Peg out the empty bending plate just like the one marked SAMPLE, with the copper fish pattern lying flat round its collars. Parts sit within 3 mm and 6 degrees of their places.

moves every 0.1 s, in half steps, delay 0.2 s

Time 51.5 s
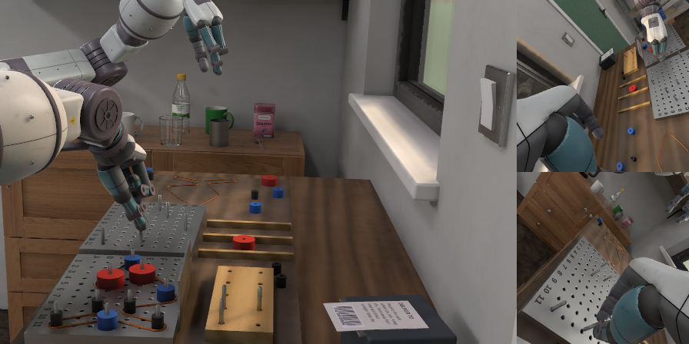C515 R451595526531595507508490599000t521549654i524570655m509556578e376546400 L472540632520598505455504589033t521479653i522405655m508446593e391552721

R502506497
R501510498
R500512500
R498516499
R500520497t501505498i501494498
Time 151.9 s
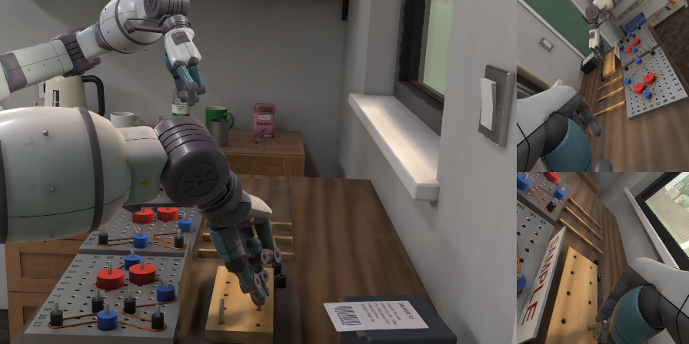C515 R502600469532595497537490592000t521547653i525568655m509555579e376550400 L462562629521598503464505593023t524472633i525412636m509446593e371546729

R499474502
R497464505
R482452522500498500500
R467448540e492492497
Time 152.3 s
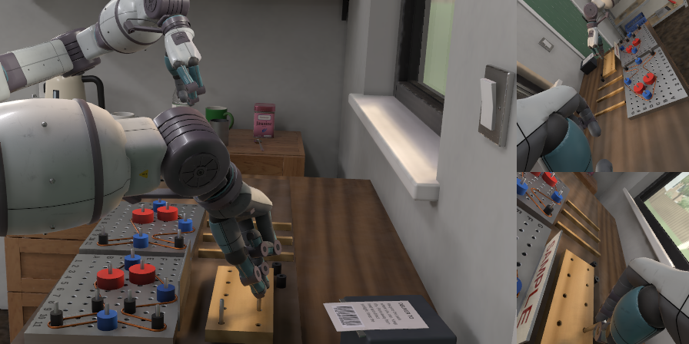C515 R502596469532595497537491592000t521547653i525568655m509555579e376549400 L462562629521598503464505593023t524472633i525412636m509446593e371546729

R451450558500496500500e488494496
R441462569
R435470577499494502500
R433478580
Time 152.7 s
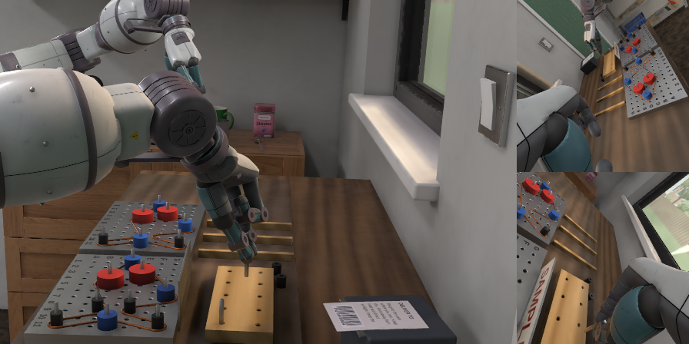C515 R496586477532595498535490593000t521547653i525568655m509555579e374547400 L462562629520598503464505593023t524472633i525412636m509446593e371546729

R435484581502494501500
R433490580502494501500t502508498m500501499
R432494582502494501500e503496502
R432500582502494501500e508498503 Le498494499
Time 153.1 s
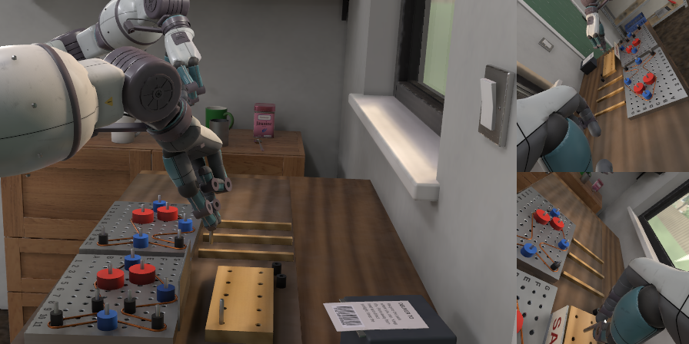C515 R482581494532595498532491594000t521547653i525568655m509555579e372545399 L462562629520598503464505593023t524472633i525412636m509446593e371546729

R434504583502494501500e513494507
R435506581502494501500e515492506
R433512580500494500500
R434516578500494500500
